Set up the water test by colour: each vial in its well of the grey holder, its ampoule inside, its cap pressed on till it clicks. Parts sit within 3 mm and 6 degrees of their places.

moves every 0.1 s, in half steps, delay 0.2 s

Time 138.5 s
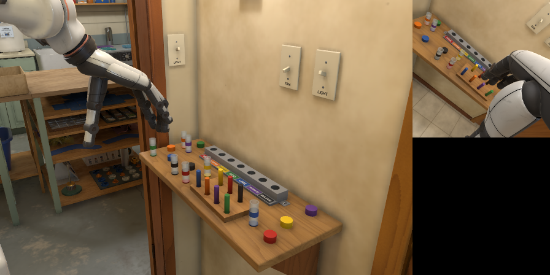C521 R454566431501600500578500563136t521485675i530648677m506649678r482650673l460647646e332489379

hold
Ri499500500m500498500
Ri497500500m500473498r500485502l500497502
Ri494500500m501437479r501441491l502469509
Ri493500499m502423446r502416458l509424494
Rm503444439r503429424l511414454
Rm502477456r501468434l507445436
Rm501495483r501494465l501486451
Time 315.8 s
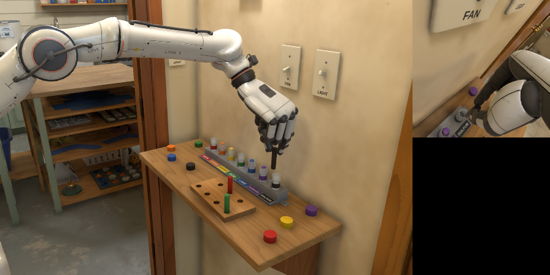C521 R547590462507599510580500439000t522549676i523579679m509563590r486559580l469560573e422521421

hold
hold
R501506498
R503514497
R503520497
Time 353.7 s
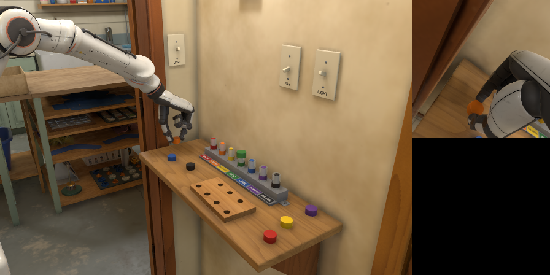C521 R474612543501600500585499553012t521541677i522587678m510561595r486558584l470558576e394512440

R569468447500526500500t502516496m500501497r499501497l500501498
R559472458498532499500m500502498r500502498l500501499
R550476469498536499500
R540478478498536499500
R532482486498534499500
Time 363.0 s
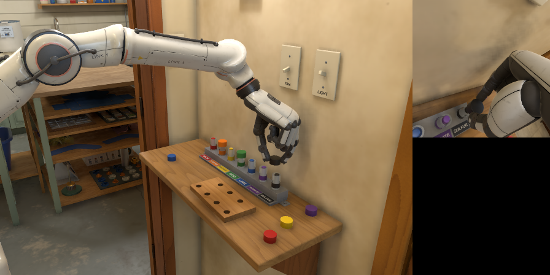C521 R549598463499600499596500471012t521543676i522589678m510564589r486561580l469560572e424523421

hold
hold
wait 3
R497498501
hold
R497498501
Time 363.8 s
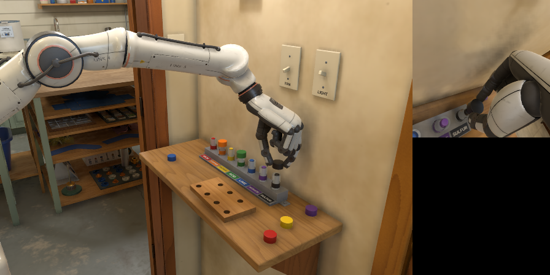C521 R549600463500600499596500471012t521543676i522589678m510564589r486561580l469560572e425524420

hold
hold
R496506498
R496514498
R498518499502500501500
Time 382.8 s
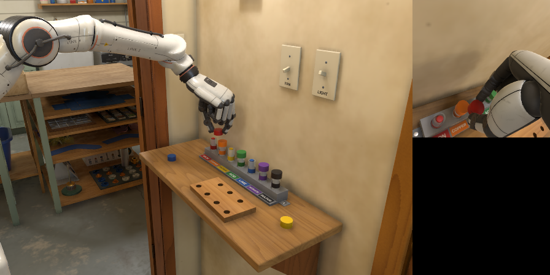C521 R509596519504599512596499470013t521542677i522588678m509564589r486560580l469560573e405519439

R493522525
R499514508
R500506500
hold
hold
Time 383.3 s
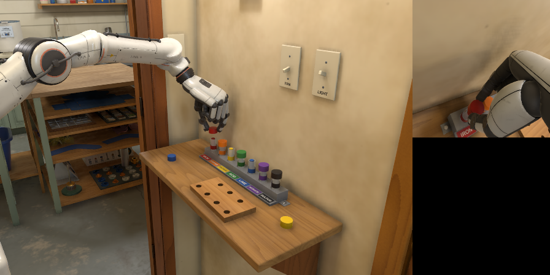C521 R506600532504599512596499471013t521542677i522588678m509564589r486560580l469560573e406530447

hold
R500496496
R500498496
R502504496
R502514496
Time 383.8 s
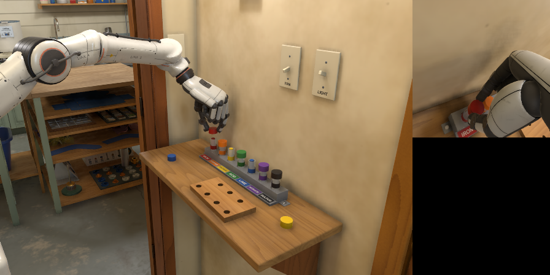C521 R505600532504599512596499471013t521542677i522588678m509564589r486560580l469560573e406529447

R502518494
R502520494
R502520496
R501520498
R499514497
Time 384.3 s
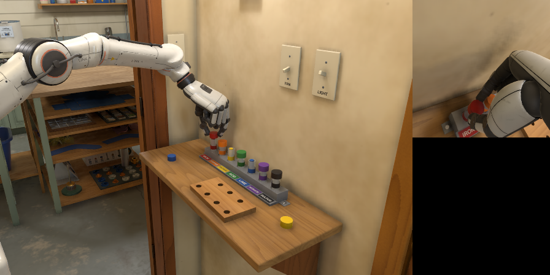C521 R506604532504599512596500471013t521542677i522588678m509564589r486560580l469560573e407530447

R500508496
hold
hold
hold
R499502497t501508498i501493498
Rt499500500i500499500
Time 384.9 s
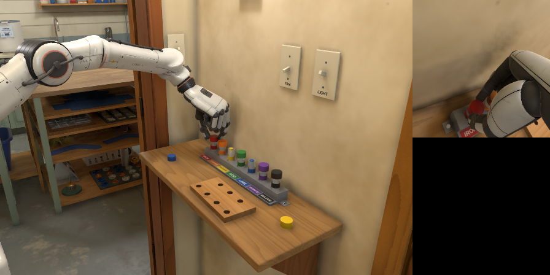C521 R506608531504599513596499471013t521542677i522588678m509564589r486560580l469560573e407530447

R499502497t500499500i500501500
Rt500498500i500502500
R499498497t500498500i500502500
R499492497t500498500i500503500
R499482497t500493500i500509500m500499506r500499502l501497503
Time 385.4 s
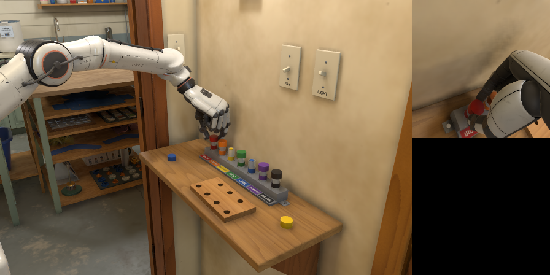C521 R506608531504599512596500471016t521540677i522590678m509564589r486560580l469560573e407530447

R499474497t500493500i499509500r500497509l500498504
R491462496m500499511l501497508
R479454493498496499500i500503500m499500509r500499505l500499505
R452462486496492500500m499500507r500500503
R426476479495490502500r500500503l500500502
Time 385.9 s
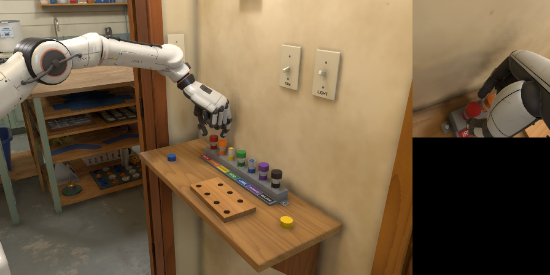C521 R506604531504599512596500471027t521532677i521600678m509562596r486558587l469557577e406529447

R411490475495488502500m500500503l501500502
R408500471495486502500r500500503l501500502
R406512475493482501500r500500503l501500502
R412520482490480502500m500500501l500500502
R429536498490478502500
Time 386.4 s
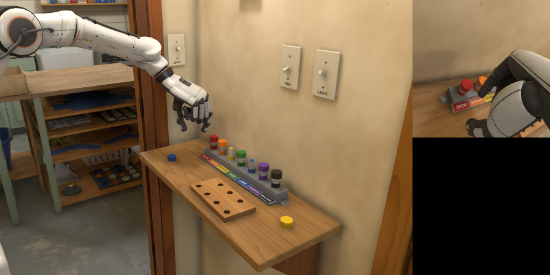C521 R486599526503600509598499481029t521532677i522602678m509562604r486557592l470556582e394511438

R451548512490478502500
R470556515492482503500l501499501
R484554513494486504500
R493542506497490503500
R498524499
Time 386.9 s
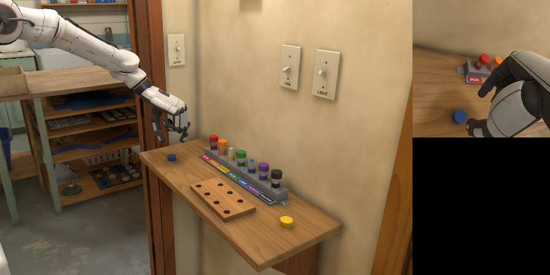C521 R469609526502600501600498500029t521532677i522602678m509562605r486557594l469556584e388506437

R499508497
hold
hold
hold
hold
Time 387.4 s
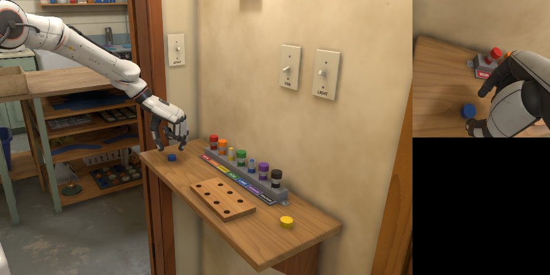C521 R468616528500600499600500504029t521532677i522602678m509562605r486557594l470555585e389509439

R502496496
R502496494
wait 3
R501510498
R501522498
R499530497
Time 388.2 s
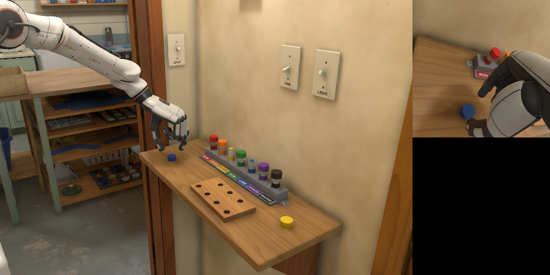C521 R469616527500600499600500504029t521532677i522602678m509562605r486557594l470555585e389508439

R499528497
R499522497
R499514497
R501504498
hold
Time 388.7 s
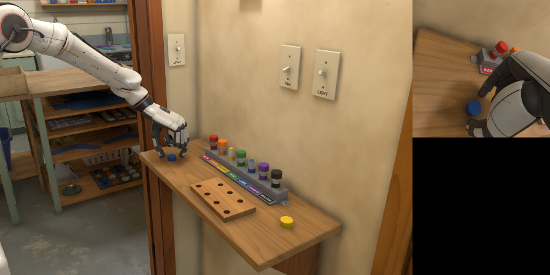C521 R469623527500600499600500504029t521532677i522602678m509562605r486557594l470555585e390511441

hold
hold
Rt500505500i499494500
hold
Rt500505500i500494500
R499498497t500505500i500493500
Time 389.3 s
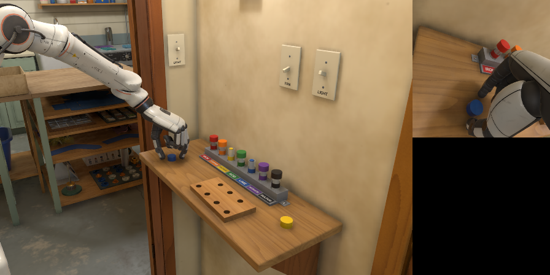C521 R469624527500600499600500504027t521533677i522601678m509562605r486557594l470555585e390511441

Rt500504500i500493500
Rt500504500i500493500
Rt500505500i501493500
Rt500501500i500495500
Rt500505499i501493498m500500499r500500499l500501499
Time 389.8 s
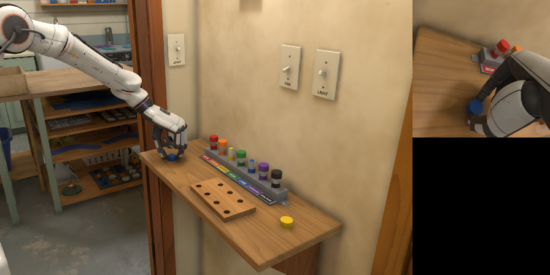C521 R469624527500600499600500504014t521540677i522590679m509562605r486557594l470555585e390511441

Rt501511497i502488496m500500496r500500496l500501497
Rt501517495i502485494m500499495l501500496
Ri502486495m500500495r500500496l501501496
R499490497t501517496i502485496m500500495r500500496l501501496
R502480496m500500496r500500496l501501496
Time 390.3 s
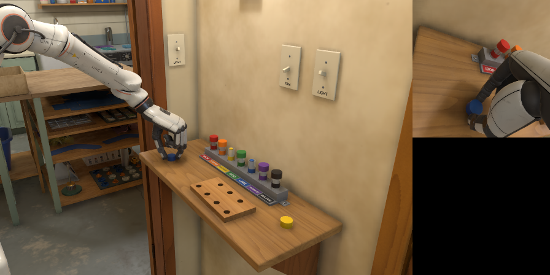C521 R469624527500600499600500504012t521541677i522587678m509562601r486557590l470556581e390511441

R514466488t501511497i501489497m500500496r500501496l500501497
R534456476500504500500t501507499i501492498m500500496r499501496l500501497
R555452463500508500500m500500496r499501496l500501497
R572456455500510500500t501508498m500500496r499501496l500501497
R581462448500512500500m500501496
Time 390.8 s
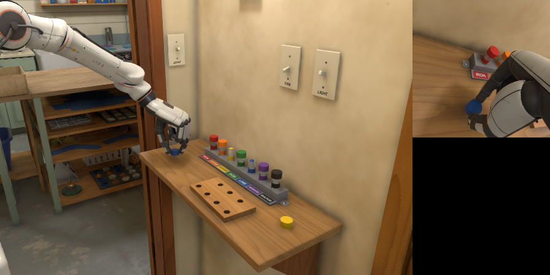C521 R474617524501600499600499502012t521541677i522587678m509562595r486558584l470558576e391509439

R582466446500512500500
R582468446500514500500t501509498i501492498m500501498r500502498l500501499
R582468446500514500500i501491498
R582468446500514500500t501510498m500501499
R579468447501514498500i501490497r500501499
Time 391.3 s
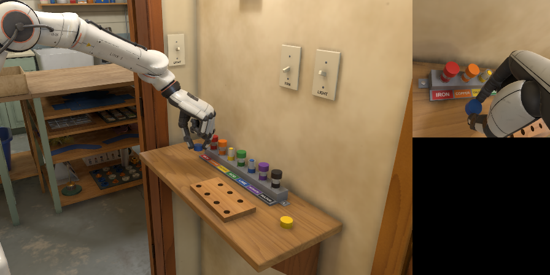C521 R493608512500600499600500492013t521541677i522588678m509563590r486559581l469559573e398509434

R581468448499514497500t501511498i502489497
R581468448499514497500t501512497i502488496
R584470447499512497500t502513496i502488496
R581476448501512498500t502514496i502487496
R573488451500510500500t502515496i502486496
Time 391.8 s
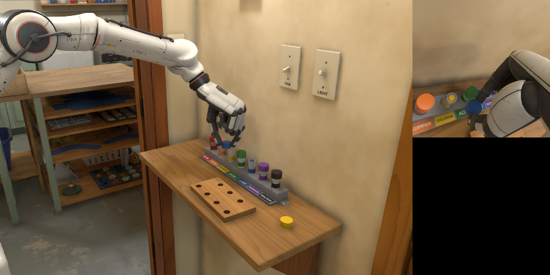C521 R518599496500600499598500478013t521542677i522587678m509564589r486561580l469560573e408514431

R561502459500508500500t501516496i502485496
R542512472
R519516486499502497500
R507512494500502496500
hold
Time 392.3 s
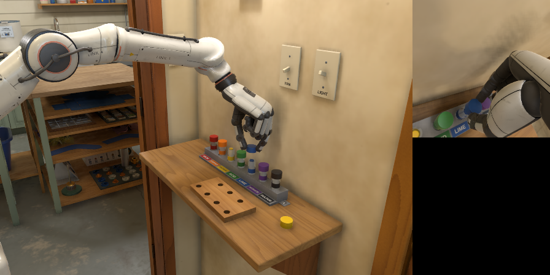C521 R534598486499600500596501472012t522542676i522587678m509564589r486561580l469560573e418523430

R498498499
hold
hold
hold
hold
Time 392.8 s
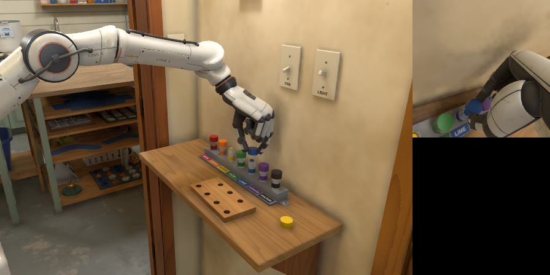C521 R535600485500600499596499471012t522542676i522587679m509564589r486561580l469560573e419524430

R496500498
hold
R498498499
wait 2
R497506497
R498514495
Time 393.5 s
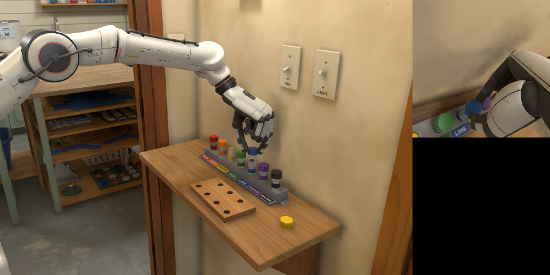C521 R535600486500600499596499471012t522542676i522587679m509564589r486561580l469560573e418524430

R499518493
R499520493
R497520497
R499520497
R498514499
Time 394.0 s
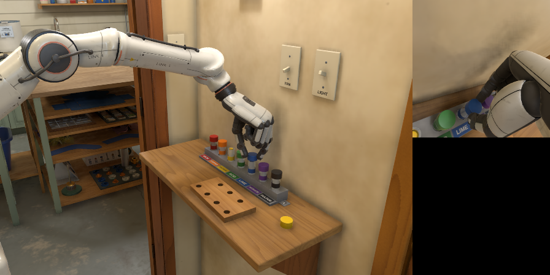C521 R535604485500600499596499471012t522542676i522587679m509564589r486561580l469560573e419524430

R499508497
hold
hold
hold
R498502499t501508498i501492498
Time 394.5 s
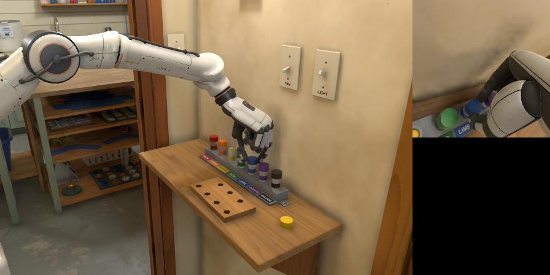C521 R535608485501600499596499471012t522542676i522587679m509564589r486561580l469560573e419524430

Rt501500500i500499500
Rt500499500i500501500
Rt500499500i500502500
Rt500498500i500502500
R499492497t500498500i500503500
R499482497t500492500i500510499m500497504r500500504l501497503
R499474497t500491500i500511499m500499505r500499506l500498504
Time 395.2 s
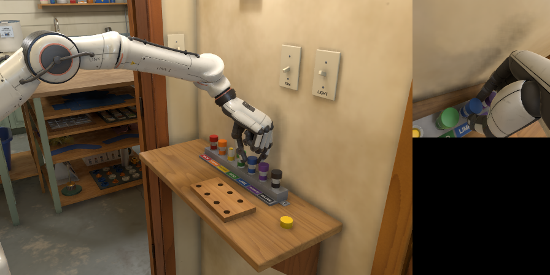C521 R535608485500600499596499471016t522540676i522590679m509564589r486561580l469560573e419525430

R501464492t500494500m500499511r500495507l501497508
R504454480m500499510r500497508l500499505
R511462455m499500509r500501505
R519478430m499500505r500501505l501500502
R525498413l501500502
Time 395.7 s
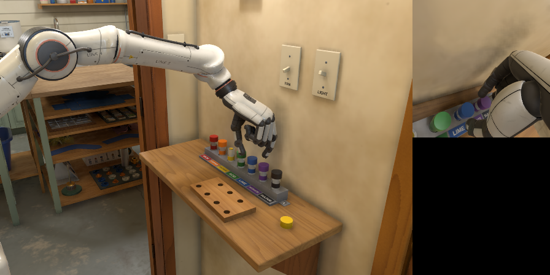C521 R535601483501600499596499471029t521531677i522601678m509562600r486557588l469556580e418522428

R524508408m500500502l501500502
R523518405r500499502l500500502
R525520406l500500502
R524522408
R523522410l501499501
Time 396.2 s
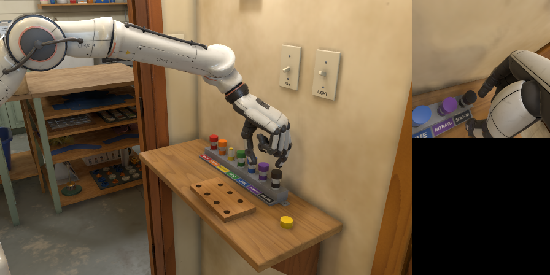C521 R542601460500600499596500471029t521531677i522602678m509561605r486557593l470556583e419515418

R523530412
R522536418
R517538435
R511536455
R504530476
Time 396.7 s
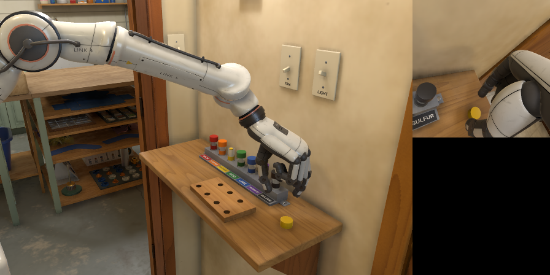C521 R549609436500600500596500471029t521531677i522602678m509562605r486557594l470555584e422514408

R500518489
R499508497
hold
R497498501
hold
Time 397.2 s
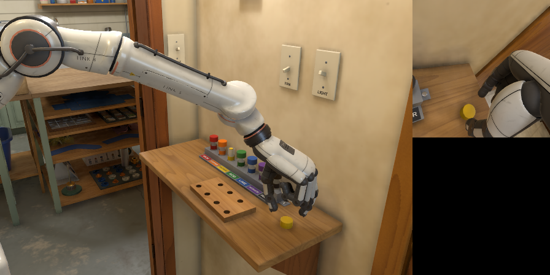C521 R550616430500600500596500471029t521531677i522602678m509562605r486557594l470555584e424516406

hold
hold
R496508498
R496520498
R498530499
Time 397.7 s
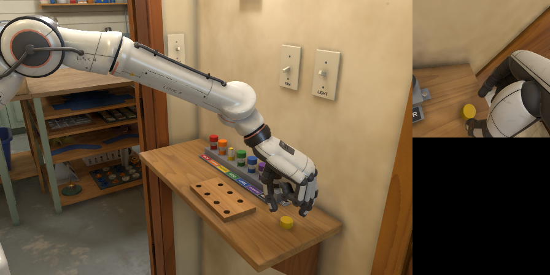C521 R550616430501600499596499471029t521531677i522602678m509562605r486557594l470555584e424516406

R500530500
R497522501
R497512501500500500500
hold
hold
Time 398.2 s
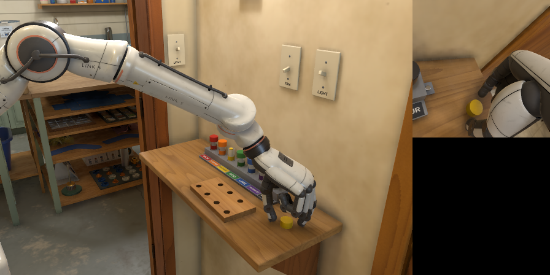C521 R550624430500600499596500471029t521531677i522602678m509562605r486557594l470555584e426519407

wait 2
Rt500503500i500498500
Rt500505500i500496500
hold
Rt499504500i499496500
Rt500504500i499496500
Ri499496500
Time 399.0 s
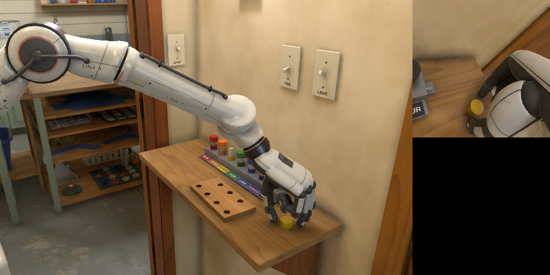C521 R550624430500600499596500471023t522536677i522599678m509562605r486557594l470555584e426519407

Rt500504500i500495500
Rt500504500i500495500
Rt500504500i500495500
Rt500504500i500495500
Rt500499500i500499500
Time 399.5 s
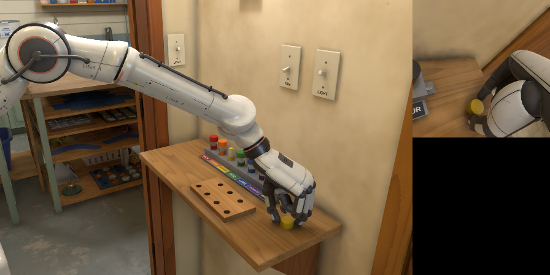C521 R550624430500600499596500471015t521541677i522594678m509562605r486557594l470555584e426519407

Rt500505498i500494498m500500499r500501498l500501499
Rt501511497i502489497m500500495r500500496l500500497
Rt501515496i502486496r500500496l501500496
R498496499m500500495r500500496l501501496
R498486499t501514496m500500495r500500496l501501496
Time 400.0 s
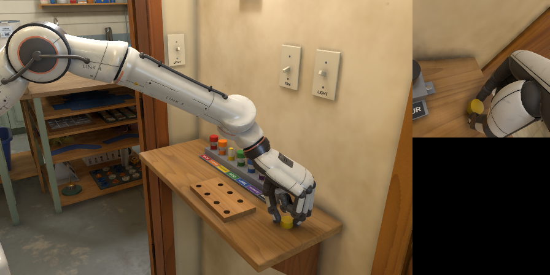C521 R550624430500600499596500471012t522543676i522590678m509562602r486557592l470556582e426519407

R497472501r500500496l501501496
R491450516i502486496m500500496r500501496l500501497
R484434532m500500496r499501496l500501497
R476428555
R470438570m500500496r499501496l500501497
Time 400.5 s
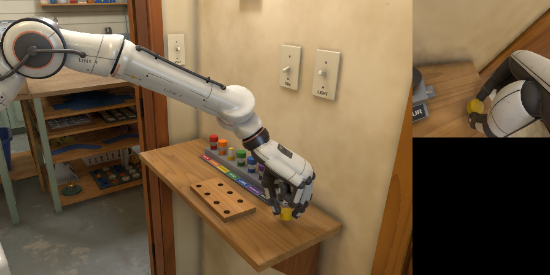C521 R549617432500600499596499471011t521544676i522590678m509562596r487557585l470557577e424517407

R467452582
R465458585m500501497l500501498
R465466587499500502500m500502498r500502498
R464474589
R463478591
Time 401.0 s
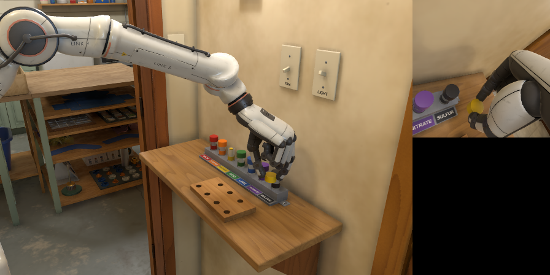C521 R541602453501600499596499471011t521544676i522590678m509563590r486558581l469559573e418513413

R463480591m500500499r500502499
R462482593
R463486591
R462486593
R464486589
